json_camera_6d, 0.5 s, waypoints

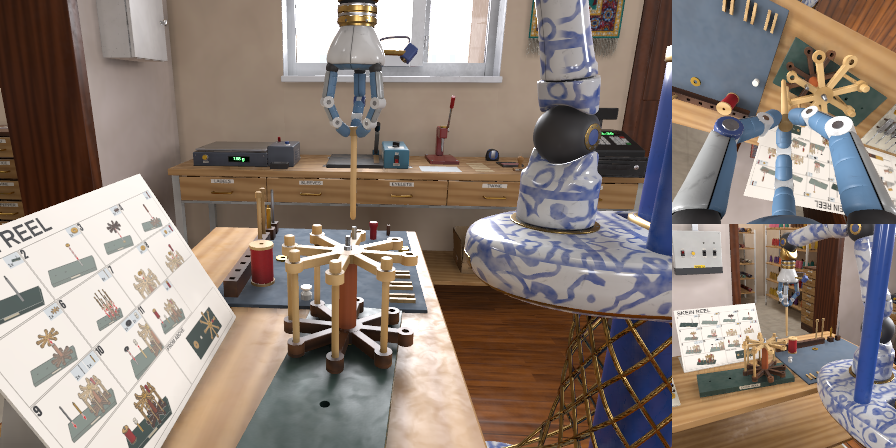R 29 -153 743, -2 96 28, -21 27 -94, 10, tips 0 -11 146, 12 7 146, -12 7 146. Base. Camera 405, 0 -96 -28
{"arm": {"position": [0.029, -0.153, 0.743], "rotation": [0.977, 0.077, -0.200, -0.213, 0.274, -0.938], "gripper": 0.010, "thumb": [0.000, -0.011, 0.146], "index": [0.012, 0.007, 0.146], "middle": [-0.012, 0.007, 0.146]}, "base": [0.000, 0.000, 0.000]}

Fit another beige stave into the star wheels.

{"arm": {"position": [0.038, -0.141, 0.733], "rotation": [0.981, 0.066, -0.182, -0.193, 0.269, -0.944], "gripper": 0.000, "thumb": [0.000, -0.003, 0.141], "index": [0.000, 0.001, 0.139], "middle": [0.000, 0.001, 0.139]}, "base": [0.000, 0.000, 0.000]}
